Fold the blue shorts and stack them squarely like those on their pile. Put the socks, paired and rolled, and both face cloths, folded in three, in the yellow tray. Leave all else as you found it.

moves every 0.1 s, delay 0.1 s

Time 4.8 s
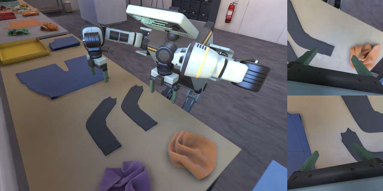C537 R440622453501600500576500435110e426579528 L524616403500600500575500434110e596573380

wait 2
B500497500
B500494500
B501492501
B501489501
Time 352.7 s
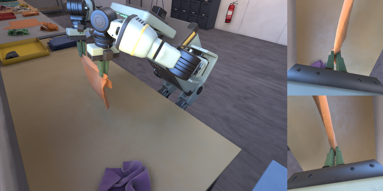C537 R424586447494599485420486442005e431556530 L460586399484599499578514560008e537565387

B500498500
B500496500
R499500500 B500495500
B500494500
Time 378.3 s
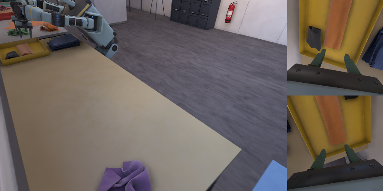C537 R209617653486598484423479439059e223569739 L246618608481598490576521562060e331578600

R491522493504500496500 L490522493503500495496
R489525492504500496496 L489525492503500495495
R490527493504500496500 L489527492502500496500
R490528494503500497497 L490527492502500496500
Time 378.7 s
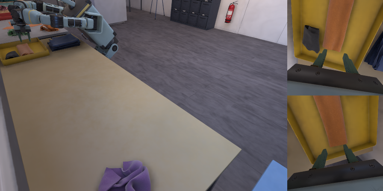C537 R206626650491599490422487438052e223575733 L243626606488599494577513563052e325582603

R491527494503499497500 L491527493503500496500
R493526495503500497500 L493525495502500496497
R496524497503500498500 L496524497501500497500
R498522499502500499500 L498522498501500499500
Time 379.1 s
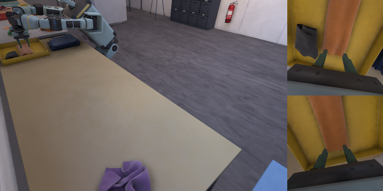C537 R202638648497600495422494438049e224583726 L239638603495600498578505563049e318589608

R499521499501500499500 L499521499501500500500
R499521499500500499496 L499520499501500499497
R499516499500500499500 L499516499
R498511499501500499500 L498511499501500499500
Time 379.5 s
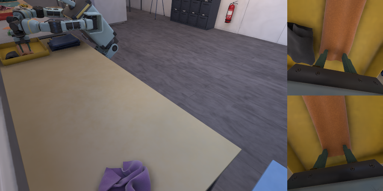C537 R202646647498600497422497437049e225588723 L238646602496600499578503563046e317594609

R498505498 L498505498
R497502498 L497502498
R495502497 L495501497
R494502496 L494501497
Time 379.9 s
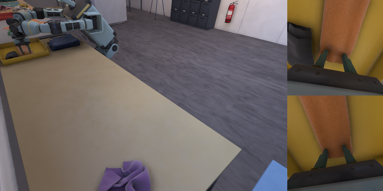C537 R201650647499600498422498437045e225590721 L237650601498600500578502563046e315595610

R494502496 L495500496
R495501496 L495500496
R495501497 L495500496
R496502497 L496500498
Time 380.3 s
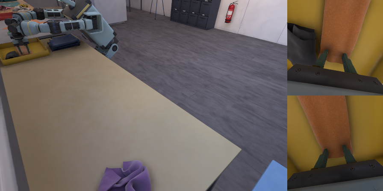C537 R199650645500600498422498437045e227591718 L235650600498600501578501563046e312596613

L498500498
L499501499
hold
hold
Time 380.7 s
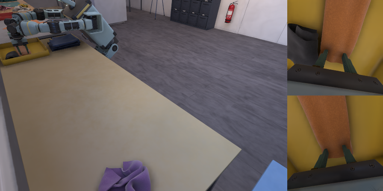C537 R198650644500600498422498437045e228592717 L234650599498600501578501563046e311596615

hold
hold
R499496500 L500495500
R500490500499500501500 L500489500499500501500
R500484500 L500484500
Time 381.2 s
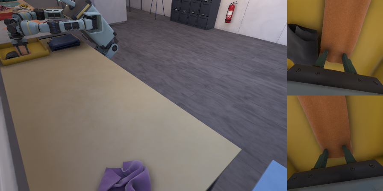C537 R197649644499600498422498437045e228591717 L234650599498600500578502563046e311596615

R500481501499500501500 L501481500499500501500
R501480501499500501500 L501480501499500502500
R501481501498500501500e499485506 L501481501499501502500e504494495
R503482501497500499500 L503482500499507501500e505487496
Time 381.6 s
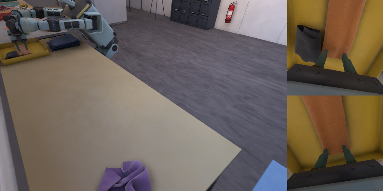C537 R197643644498600496422496437045e228587719 L234643599496600499578504563046e313591614

R504482503495500496500 L506483498499512500500e507486495
R505483506494500495500 L510482495498515501500
R506482508493500495497 L513482494499515501500
R508483510493500495500 L516482491499515501500
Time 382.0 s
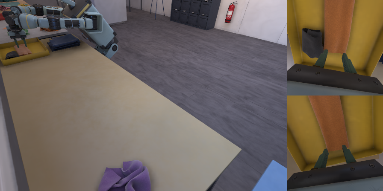C537 R199634646502599489422495438045e225582724 L237634598493600497586507550046e316586610

R508483511494500495500 L518482490499515501500
R509483512494500494500 L520483488499515500500
R510484513494500494500 L521483487499515500500
R511485513494500495500 L521485487499515501500
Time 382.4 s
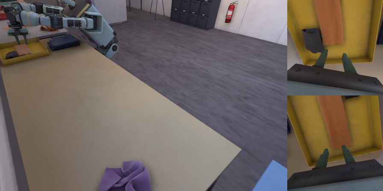C537 R202628650508598481422494438042e221579736 L243627595491600497594509532046e325583603

R511486512494500495497 L521487487499515501503
R511487511493500495500 L520489486499515501500
R511489510493500495500 L519491487498515501500
R513490509494499494500 L518493487498516500500
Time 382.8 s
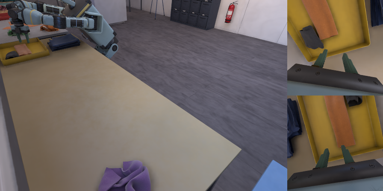C537 R207620656516594470421494439039e217579747 L254620588489599497599511506049e335581597

R514490508493499493500 L518494486498517500500
R514491508493499492500 L518495485498517500500
R515492509493499492496 L519495484498517500500
R516491509493499493500 L519495484498517500500
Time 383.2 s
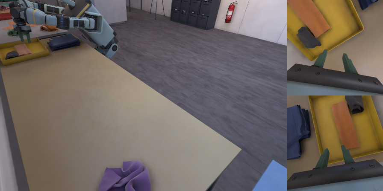C537 R213616660526588461421496439039e215581756 L262617582488599497597512481049e343581593

R515492509493499493500 L519496483497516500500
R515492508493499493500 L518496484497516500500
R515493508493499493500 L518497484498517500500
R514493508493499493500 L516497485498517500500
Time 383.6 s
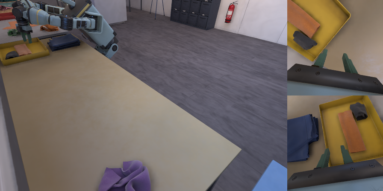C537 R220612664535581452421498438035e214584765 L270615575487599496589510456049e350581590

R512494507493499493496e500505519 L515498487498517500500e514497497
R510495506493499493500e500506516 L512498490498517500500e513498498
R508495505493499493500 L510498492497515500500
R505497502 L505498495498510500500
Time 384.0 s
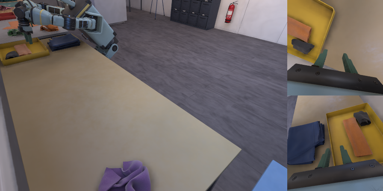C537 R225610667544571445422499437031e214587772 L276614569485599497575509434049e356581588

R501499500499500498500
hold
R500500500
hold
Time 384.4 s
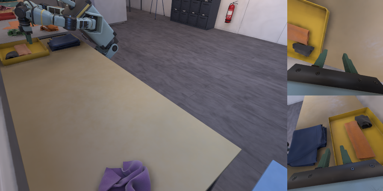C537 R226609667547567442422500437031e214589774 L278614568485599497569508428049e357581588

hold
hold
hold
R501500500
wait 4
B500501500
B500502500
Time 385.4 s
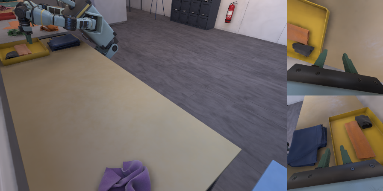C537 R227609667547567442422500437031e214589774 L278614568485599496569508428049e357581588

B500503500
B500505500
B500506500
B500506500
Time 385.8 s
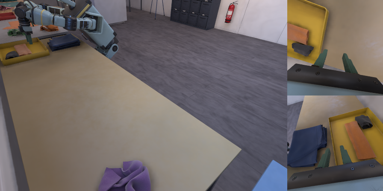C537 R228609666547567442422500437031e215589773 L278614567485599496569508428049e358581587

B499507500
B499509500
B500510500
B500511500
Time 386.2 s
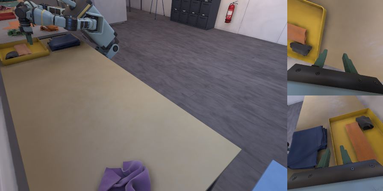C537 R230609664547567442422500437031e217589770 L281614565485599496569508428049e360581584

B500512499
B499513499
B499514500
B499515500
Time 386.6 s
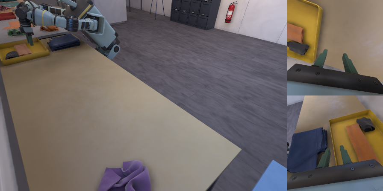C537 R233609660547567442422500437031e221589767 L284614561485599497569508428049e364581580

B500516500
B500517500
B499518500
B499519500
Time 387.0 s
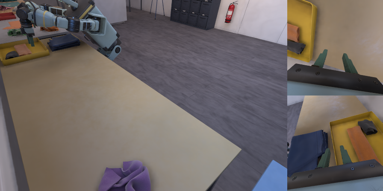C537 R237609656547567442422500437031e225589761 L288614556485599496569508428049e368581575

B499520499
B500521499
B500522500
B499523500
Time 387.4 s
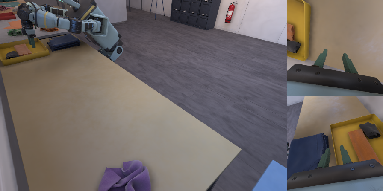C537 R243609649547567442422500437031e231589755 L294614549485599496569508428049e374581569

B499524500
B499525500
B499526499
B499527499
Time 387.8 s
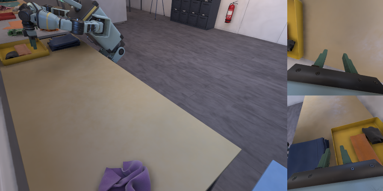C537 R249609642547567442422500437031e238589747 L300614542485599496569508428049e381581561

B499527500
B499528500
B499529499
B499530499
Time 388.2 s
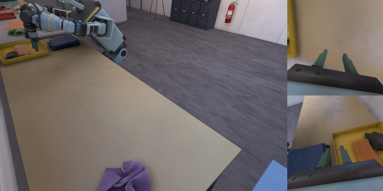C537 R258609632547567442422500438031e246589738 L309614532485599497569508428049e388581552

B499530500
B499531500
B499532500
B499533499
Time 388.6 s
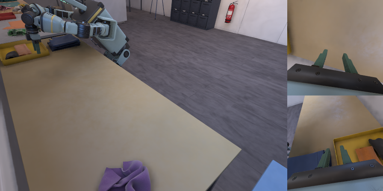C537 R267609622546567442422500438031e255589729 L317614522485599497568508427049e397581542

B499534499
B498534499
B498534500
B499535500
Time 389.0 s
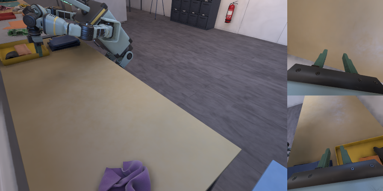C537 R275609613546567442422500438031e265589718 L325614513485599497568508427049e406581531

B499536500
B499536499
B499537499
B499537499
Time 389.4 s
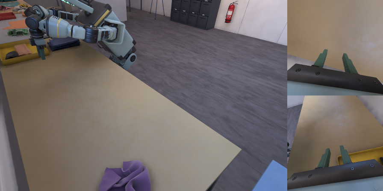C537 R286609599546567442422500438031e275589706 L337614500485599497568508427049e416581519

B498538500
B498538500
B499539499
B499539499
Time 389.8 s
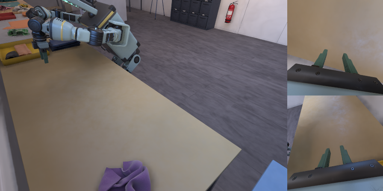C537 R297609587546567442422500438031e286589694 L347614487485599497568508427049e427581506

B499539499
B498540500
B498540500
B499540499
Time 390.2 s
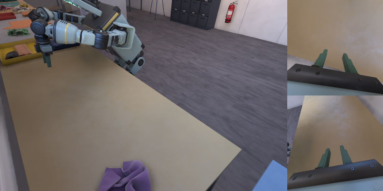C537 R308609574546567442421500438031e297589681 L358614474485599497568508427049e438581493

B499540499
B499541499
B498541500
B498541500
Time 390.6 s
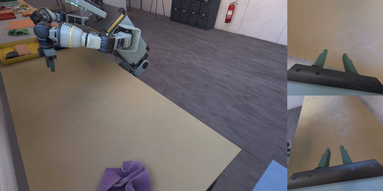C537 R320609561546567442421500438031e309589668 L369614461485599497568508427049e449581479

B498541499
B499542499
B499542499
B499541500
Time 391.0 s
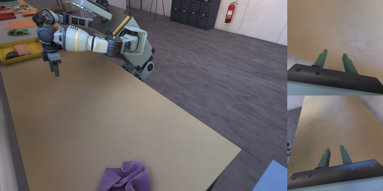C537 R332609548546567442421500439031e321589654 L381614448485599497568508427049e461581466

B498541500
B498542499
B499542499
B499541499
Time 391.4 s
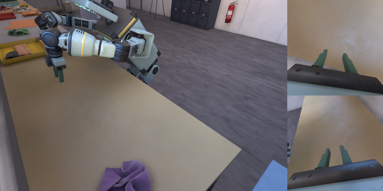C537 R342609536546567442421500439031e333589641 L391614435485599497568508427049e472581452

B499541500
B498541499
B498541499
B498540499
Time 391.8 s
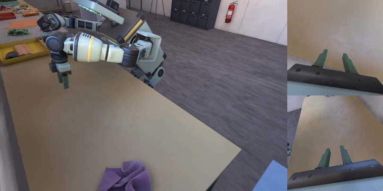C537 R355609520546567441421500439031e345589627 L404614420485599497567508426049e484581438

B499540500
B499540500
B499540500
B498540499
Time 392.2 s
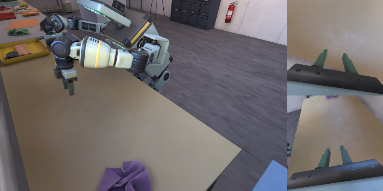C537 R365609509546567441421500439031e356589614 L414614408485599497567508426049e495581424

B498539499
B499539499
B499538500
B499538500
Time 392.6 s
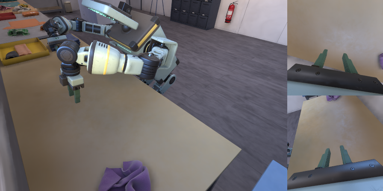C537 R376609496545567441421500439031e367589601 L425614395485599497567508426049e506581411

B499538499
B499537499
B498536499
B498536500
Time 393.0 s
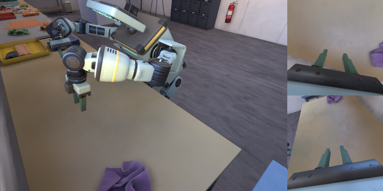C537 R387609483545567441421500439031e378589588 L435614382485599497567508426049e516581398

B499536500
B499535500
B499534499
B499534499
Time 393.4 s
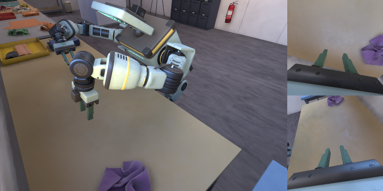C537 R398609469545567441421500439031e388589576 L446614369485599497567508426049e526581386

B499533499
B499532500
B499532500
B499531500
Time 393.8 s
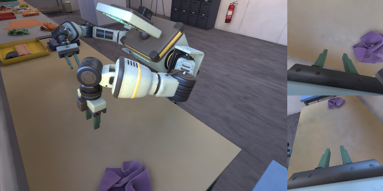C537 R406609460545567441420500440031e398589565 L454614359485599497567508426049e535581375

B499530499
B499529499
B499528499
B499528500
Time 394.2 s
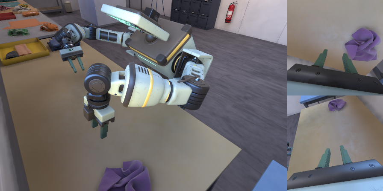C537 R415609449545567441420500440031e406589555 L463614348485599497567508426049e543581365

B499527500
B499526500
B499525499
B499525499
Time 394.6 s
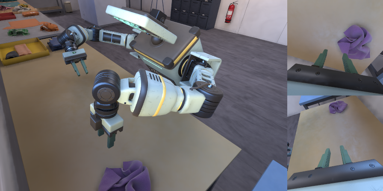C537 R422609440545567441420500440031e414589546 L470614339485599497567508426049e551581356

B499524500
B499522500
B499521500
B499520500
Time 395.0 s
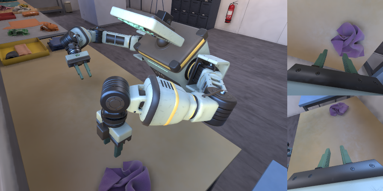C537 R430609431545567441420500440031e421589538 L477614330485599497566508426049e558581348

B499520500
B499519499
B500518499
B500516500
